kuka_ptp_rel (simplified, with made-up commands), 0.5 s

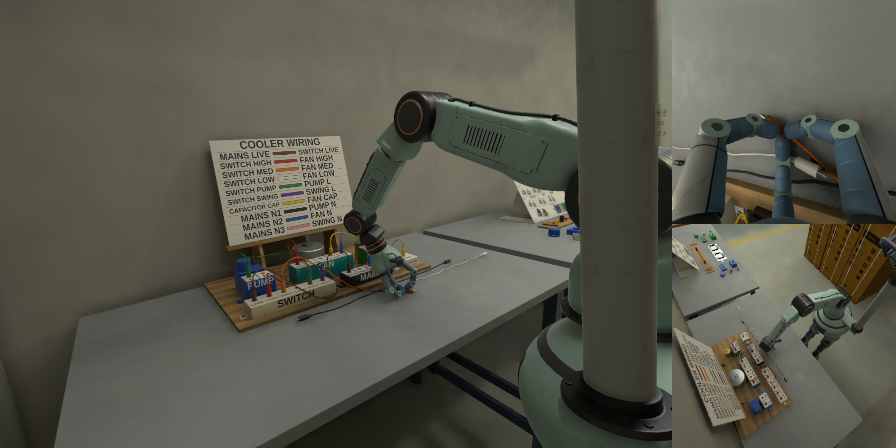R joints 0 58 79 -25 60 -31, 496 -89 806, -31 -36 -88, 59 65 -48, 8, tips 0 -14 132, 9 5 133, -10 5 133. Torso joints 299. Base. Camera -175 567 1227, 82 -53 -22, -55 -83 -6

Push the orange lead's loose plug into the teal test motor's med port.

PTP_REL {A1 0.64, A2 -4.58, A3 2.39, A4 3.14, A5 -0.04, A6 -2.93}
GRIP(1.5)
SET_thumb({thumb_x 0.0, thumb_y 8.3, thumb_z -5.0})
SET_index({index_x -11.5, index_y -6.6, index_z -11.9})
SET_middle({middle_x 10.9, middle_y -6.5, middle_z -10.7})
